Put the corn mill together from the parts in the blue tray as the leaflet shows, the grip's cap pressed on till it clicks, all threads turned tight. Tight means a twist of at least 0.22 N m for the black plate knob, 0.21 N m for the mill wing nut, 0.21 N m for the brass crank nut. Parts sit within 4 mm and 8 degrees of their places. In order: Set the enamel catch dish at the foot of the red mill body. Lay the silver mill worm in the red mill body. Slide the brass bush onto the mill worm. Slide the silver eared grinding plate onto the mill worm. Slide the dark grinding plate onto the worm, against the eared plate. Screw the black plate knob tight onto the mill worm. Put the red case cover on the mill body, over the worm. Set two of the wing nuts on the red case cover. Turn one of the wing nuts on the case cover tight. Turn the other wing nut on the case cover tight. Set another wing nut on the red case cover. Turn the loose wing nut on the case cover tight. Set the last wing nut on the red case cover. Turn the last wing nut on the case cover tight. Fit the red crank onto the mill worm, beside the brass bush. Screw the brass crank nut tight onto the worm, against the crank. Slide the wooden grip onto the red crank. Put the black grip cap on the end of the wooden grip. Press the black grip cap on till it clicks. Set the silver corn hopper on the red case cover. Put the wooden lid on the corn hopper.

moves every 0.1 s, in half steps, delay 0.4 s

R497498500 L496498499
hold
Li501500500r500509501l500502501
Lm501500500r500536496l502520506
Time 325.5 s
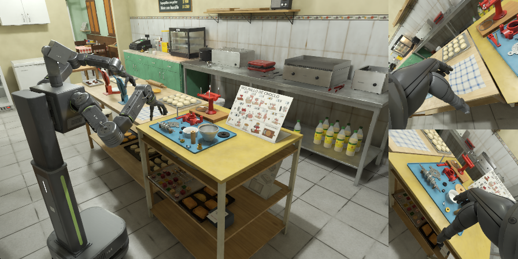C525 R443638592500600500555500583081t513490603i518589604m503590605r489590602l476588586e400627513 L382624703500600500444500417081t513510603i518411604m503410605r489410602l476412586e293572692

Li502500500m502500500r502554473l505545497
Lr502544457l506551473
Lr502520462l504533460
hold
Ll500500488
Lr500500498l500499496
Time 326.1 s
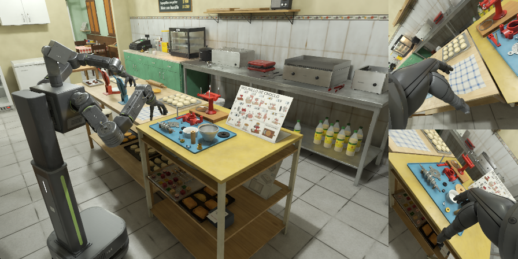C525 R443638592500600500555500583081t513490603i518589604m503590605r489590602l476588586e400627513 L382624703500600500444500417081t513510603i519411604m504410605r489447597l478435591e293572692

R497498498 Lr500500498l500500498 B501501497
B503502490
L497500500r500500498 B505505481
B507507472
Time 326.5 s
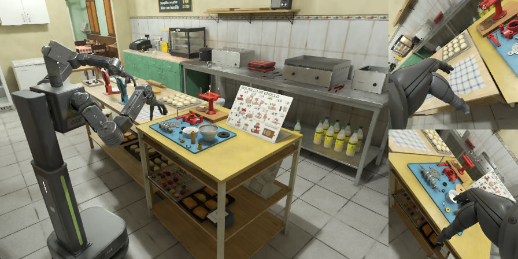C525 R443638592500600500555500583081t513490603i518589604m503590605r489590602l476588586e400627513 L382624703500600500444500417081t513511603i520411604m505410605r491467559l482468552e293572692

B510509462
Lr500499499 B513511454
B515513446
B517514439
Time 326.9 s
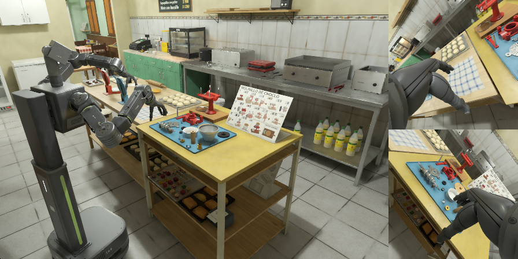C525 R443638588500600500559500581081t513490603i518589604m503590605r489590602l476588586e396627510 L386624702500600500441500419081t513511603i520411604m505410605r491467556l482468550e298572695

B518515433
B520517429
B521518425
B522518421
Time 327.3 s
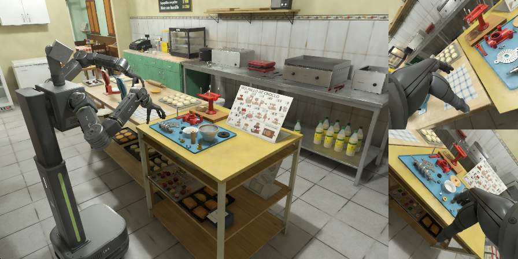C525 R441638577500600500568500573081t513490603i518589604m503590605r489590602l476588586e386627506 L399624697500600500431500427081t513511603i520411604m505410605r492466555l482468550e309572701

B522518420
B522518420
B522518421
B522518422
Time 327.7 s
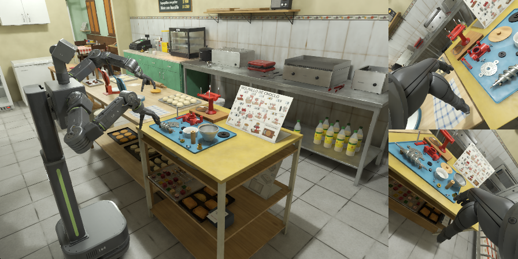C525 R433638556500600500584500554081t513490603i518589604m503590605r489590602l476588586e360627500 L422624683500600500416500446081t513511603i520411604m505410605r492466555l482468550e340572708

B521517425
B519516430
B518515436
B516514442
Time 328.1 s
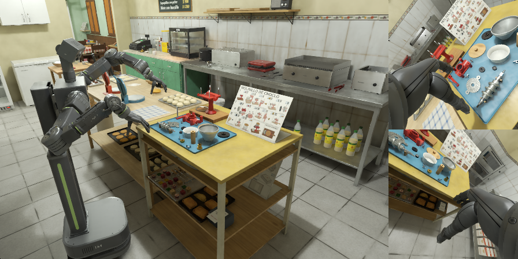C525 R421638537500600500595500532081t513490603i518589604m503590605r489590602l476588586e336627501 L442624663500600500405500468081t513511603i520411604m505410605r492466555l482468550e367572708

B514512449
B512510457
B509508466
B506506475
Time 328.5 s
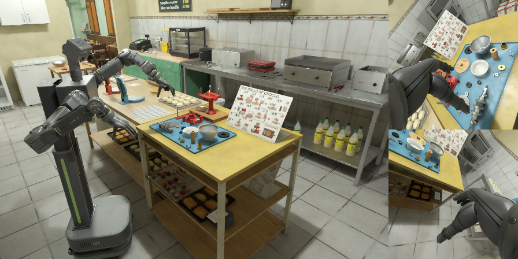C525 R409638525500600500599500514081t513490603i518589604m503590605r489590602l476588586e322627504 L453624645500600500401500486081t513511603i520411604m505410605r492466555l482468550e385572704

B504504484
hold
hold
hold
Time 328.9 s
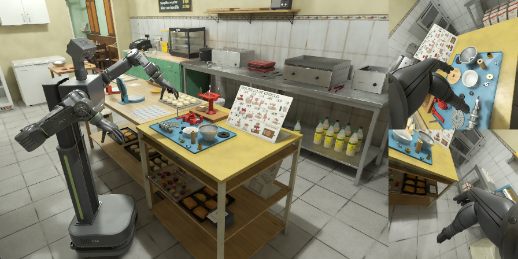C525 R399638518500600500600500500081t513490603i518589604m503590605r489590602l476588586e310627509 L458624631500600500400500500081t513511603i520411604m505410605r492466555l482468550e399572698

hold
L500504506499504498500t500495501i500508501m500506500
L504512509499508496500t500489501i500514501m500511500
L510526515496518495500t500489501i500514501m500512500
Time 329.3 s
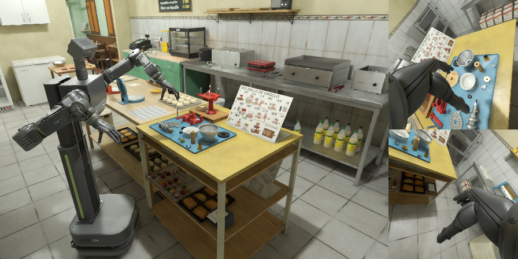C525 R397638517500600500600500498081t513490603i518589604m503590605r489590602l476588586e307627510 L459624628500600500400500503081t513511603i520411604m505410605r492466555l482468550e402572697

L516540520495526491500t500488500i500511500m500512500
L521552526492536490500t500488500i500511500m500512500
L525562531491542488500t500488500i500510500m500512500
L528566534491544486500t500488500i500510500m500512500
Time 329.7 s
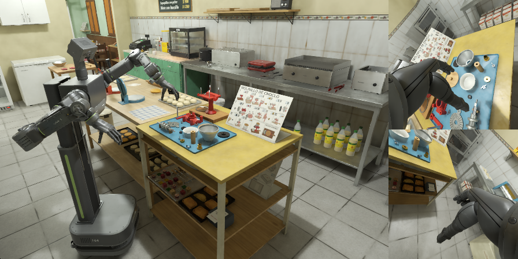C525 R397638516500600500600500498081t513490603i518589604m503590605r489590602l476588586e307627510 L459625628501600500400501504075t513505604i520419606m505416605r492466555l482468550e402573698

L529570536491546486500t500490500i500505500m500505500e503558559
L531570535490546485500t500497500i500504500m500505500e501558553
L531570535490546485500t500497500m500503500
L531570535490546485500t500492499i500506499m500506499l500499499
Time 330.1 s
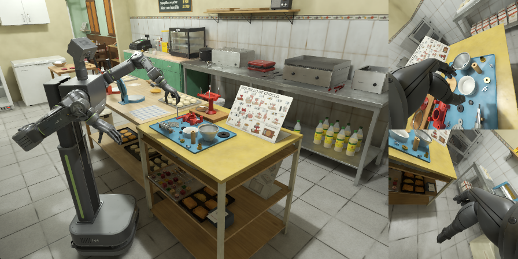C525 R397638517500600500600500498081t513490603i518589604m503590605r489590602l476588586e307627510 L464634632506600495404507525042t513489605i520435606m505433605r492466555l482468550e404581709

L531570535491546486500t500499500i500501500m500501500
L531570535491546486500t499500500i500499500
L533570535490546485500t500503500l501500500
L533570537490546485500t500501500
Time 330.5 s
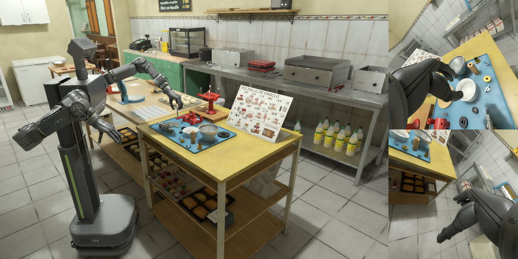C525 R397638517500600500600500498081t513490603i518589604m503590605r489590602l476588586e307627510 L469644636511599489413515547031t513483605i520440606m505439605r492466555l482468550e404589715

L533568537489544483500
L531564535490542485500
L525558531491538486500
L517544523491530488500
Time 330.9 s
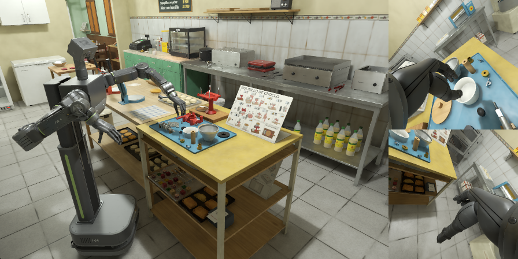C525 R397638517500600500600500498081t513490603i518589604m503590605r489590602l476588586e307627510 L474656641514597480430524567028t512481604i520441605m505440605r492466555l482467549e404600720

L510530515493520492500
L504516509
hold
L499500503499502498500
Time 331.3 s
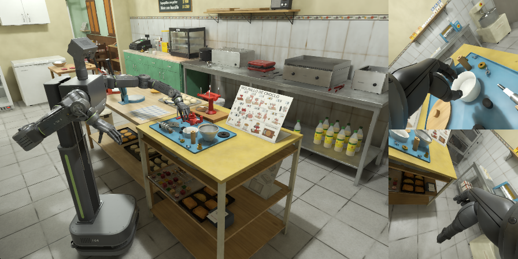C525 R397638517500600500600500498081t513490603i518589604m503590605r489590602l476588586e307627510 L480667647515595472450532580028t512481604i520440605m505440605r492466555l482467550e404621721

hold
hold
L496500501
L498504501
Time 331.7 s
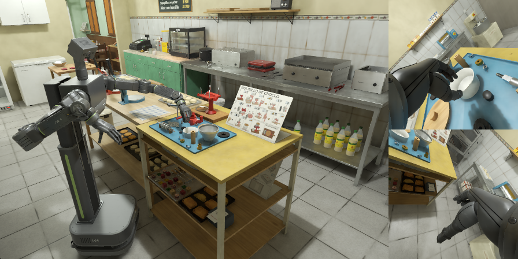C525 R397638517500600500600500498081t513490603i518589604m503590605r489590602l476588586e307627510 L481671648516593467458536583028t512481604i520440605m505440605r492466555l482467550e403628719

L500512500502500499500
L504524499
L507540495
L508552493
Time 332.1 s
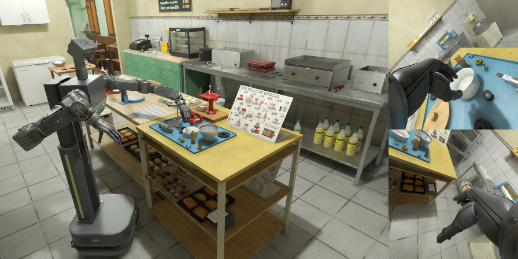C525 R397638517500600500600500498081t513490603i518589604m503590605r489590602l476588586e307627510 L481671648516593467459536584028t512481604i520440605m505440605r492466555l482467550e403628719

L505558492
L504552494
L500540496
L499528498
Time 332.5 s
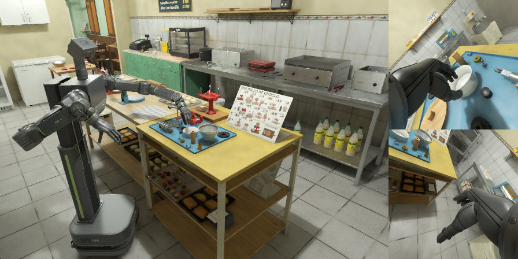C525 R397638517500600500600500498081t513490603i518589604m503590605r489590602l476588586e307627510 L482676648516593468459536584028t512481604i520440605m505440605r492466555l482467550e403630717

L500520500
L499514498
Le503498492
hold
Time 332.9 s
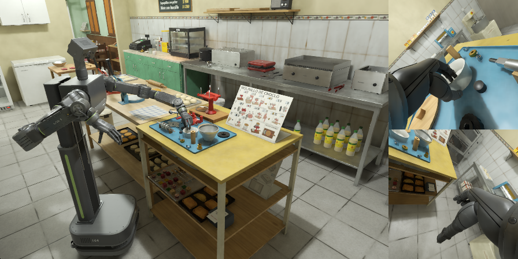C525 R397638517500600500600500498081t513490603i518589604m503590605r489590602l476588586e307627510 L483684646516593468459536584028t512481604i520440605m505440605r492466555l482467550e404636712

hold
Lt500495500i500506500m500505500
hold
Lt500495500i500506500m500505500
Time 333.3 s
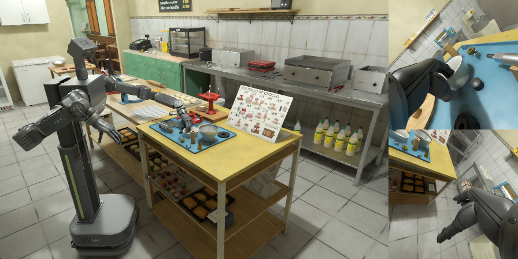C525 R397638517500600500600500498081t513490603i518589604m503590605r489590602l476588586e307627510 L484687646516593468459536584028t512481604i520440605m505440605r492466555l482467550e404637710

Lt500496500i500506500m500505500
Lt500496500i500506500m500505500
Lt500496500i500506500m500505500
Lt500496500i500506500m500505500
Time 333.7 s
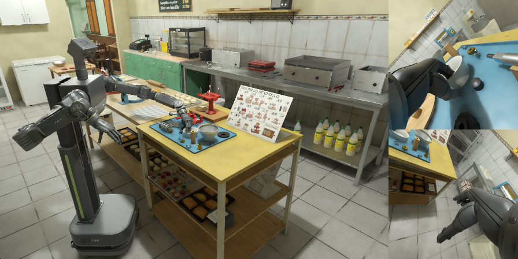C525 R397638517500600500600500498081t513490603i518589604m503590605r489590602l476588586e307627510 L484687646516593468459536584018t513476604i520446606m505445605r492466555l482467550e404637710

Lt500496500i500506500m500505500
Lt500496500i500501499m500505500
Lt500496500m500506500
Lt500495500
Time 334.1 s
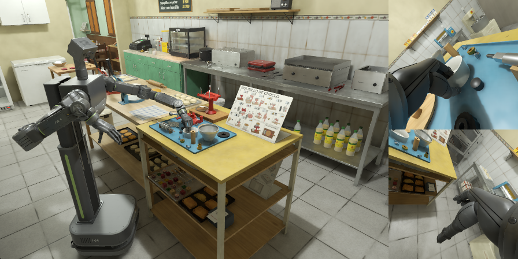C525 R397638517500600500600500498081t513490603i518589604m503590605r489590602l476588586e307627510 L484687646516593468459536584009t513472604i520452606m505450605r492466555l482467550e404637710

Lt500495498i499504499m500503498
Lt501486494i498510497m499507495r500500498l500500499
L499500503t503477489i497513495m499512492l500500498
L499496503t503475488i497512495m499513492r500500497
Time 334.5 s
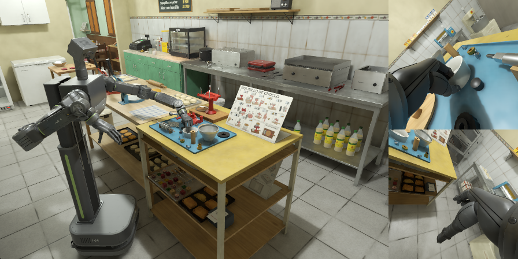C525 R397638517500600500600500498081t513490603i518589604m503590605r489590602l476588586e307627510 L484687646516593468459536584002t513469605i520454605m505455606r492466555l482467550e404637710

L497488503i497512495l501500498
L497476503r500500498l501500498
L496464501i498513494r500500498
L498452501m501511493r500500498l500500498
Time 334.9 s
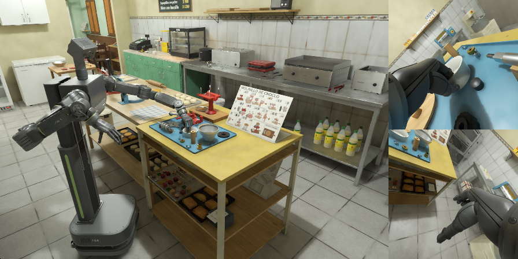C525 R397638517500600500600500498081t513490603i518589604m503590605r489590602l476588586e307627510 L484687646516593468459536584000t512467604i519457605m502456605r492466554l482467548e404637710

L498442501
L499440503r500500498l500500498
L497450503500500500500
L497466503
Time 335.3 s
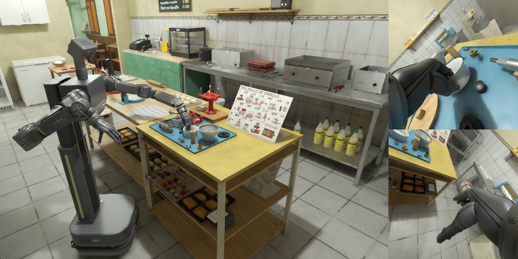C525 R397638517500600500600500498081t513490603i518589604m503590605r489590602l476588586e307627510 L484683646516593468459536584000t513467604i521458605m503457605r492466551l483467546e404635711

L497482503t503476488i494510495r500499498l500499499
hold
hold
hold
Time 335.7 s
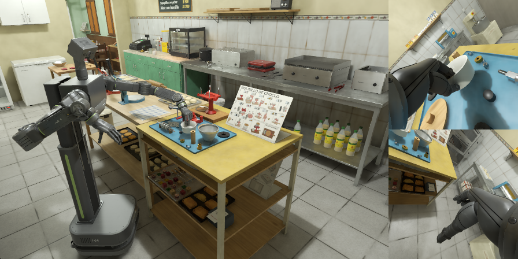C525 R397638517500600500600500498081t513490603i518589604m503590605r489590602l476588586e307627510 L484674646516594469459535584000t513467604i523459605m507455605r492466549l482467544e405630715

hold
hold
hold
L496496501
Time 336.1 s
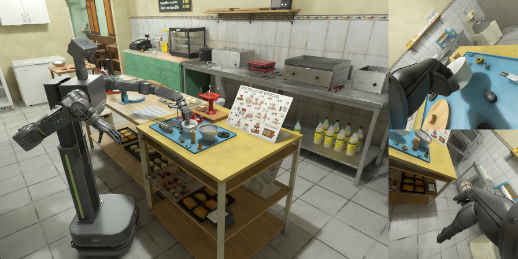C525 R397638517500600500600500498081t513490603i518589604m503590605r489590602l476588586e307627510 L484673646516594469459535584000t512466604i519457605m507455605r492465548l482466543e405629715

Lt505477489i498512494m497514492r500499499l500499499
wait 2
L488494507
L476488509499498498500
L451478519499494498500e478472560
L428470525499492498500e465458582
L404460535498488501500e454438597
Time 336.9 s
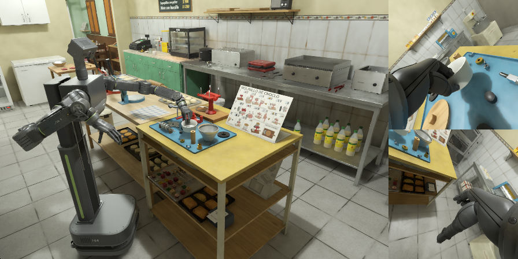C525 R397638517500600500600500498081t513490603i518589604m503590605r489590602l476588586e307627510 L484673646516594469459535584000t512467604i521458605m504455605r492465547l482465542e405629715

L387454539498488501500
L377450543496486501500
L373448544496486501500
L376450552496482501500
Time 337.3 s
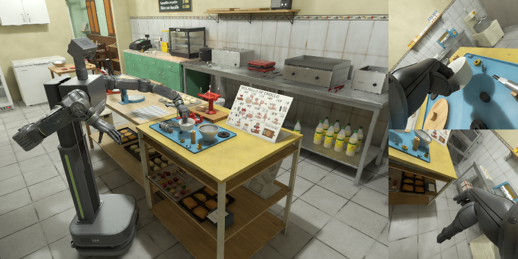C525 R397638517500600500600500498081t513490603i518589604m503590605r489590602l476588586e307627510 L478670648518593469457536583000t512467604i521458605m504455605r492465547l482465542e401625723

L382452562496478501500
L398458580494470500500
L418464598494462500500t505477488i495513494r499499500
L446474611495456498500
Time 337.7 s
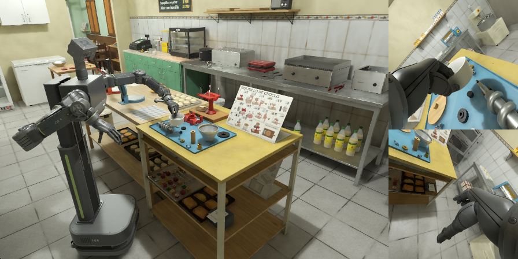C525 R397638517500600500600500498081t513490603i518589604m503590605r489590602l476588586e307627510 L459663655521593470450536579000t512467604i521458605m504455605r492465547l482465542e391612740

L470484618495454498500
L493492621495452498500
L506496622496452500500t505477489m500511493
L513500624496452500500
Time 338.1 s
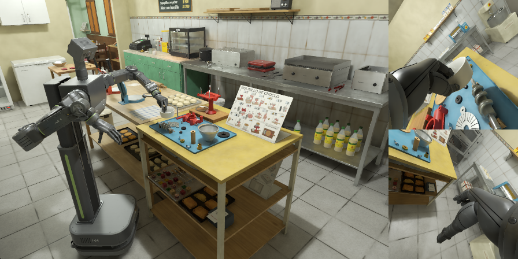C525 R397638517500600500600500498081t513490603i518589604m503590605r489590602l476588586e308627510 L441655670527592472436539567000t512467604i520457605m504456605r492464547l482465542e367610757

L516500625497452497500
L517500622497450497500
L519502621497450497500
L531506621497452497500
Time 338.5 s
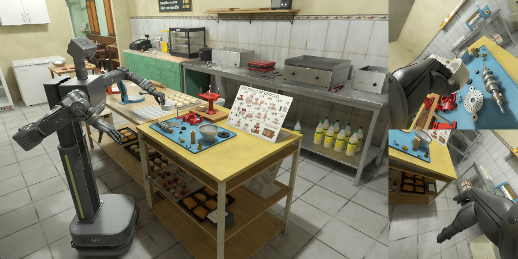C525 R397638517500600500600500498081t513490603i518589604m503590605r489590602l476588586e308627510 L440653689535591477421541546000t513467604i518457605m505457605r491464547l482465542e351612761

L545512618497452497500
L566520610497456497500
L583528599497460497500
L597534581497466497500e579504487
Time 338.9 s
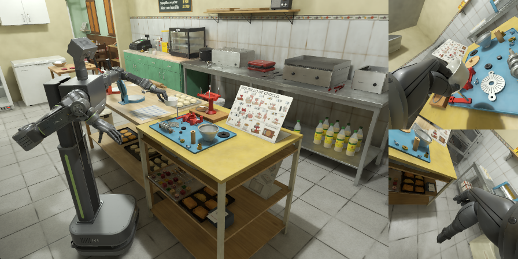C525 R397638517500600500600500498081t513490603i518589604m503590605r489590602l476588586e308627510 L443654707540590485413543524000t513467604i518457605m506457605r491464547l482465542e345612763

L609538565499472498500t503477489i498515493m498510494e597502480
L617542549499478498500
L622542539501482497500
L624544532501484497500
